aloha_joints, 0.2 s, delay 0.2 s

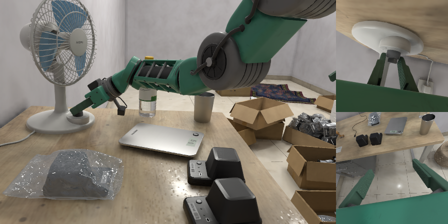R joints -4 -21 82 35 99 -131 135, 424 -20 953, -23 75 -62, 96 28 -2, 104. L joints 40 22 4 56 -35 -59 86, 419 776 792, 4 82 -57, -100 5 0, 30. Torso joints 317. Base. Camera -388 409 1085, 95 8 -32, 10 -99 6
[0.695, 0.388, 0.061, 0.979, -0.619, -1.033, 1.503, 0.29, -0.071, -0.363, 1.423, 0.612, 1.735, -2.279, 2.359, 1.00, 0.317, 0.000, 0.000, 0.000]

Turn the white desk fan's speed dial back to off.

[0.645, 0.603, -0.010, 0.745, -0.650, -1.263, 1.863, 0.44, -0.070, -0.362, 1.424, 0.611, 1.737, -2.282, 2.360, 1.00, 0.317, 0.000, 0.000, 0.000]
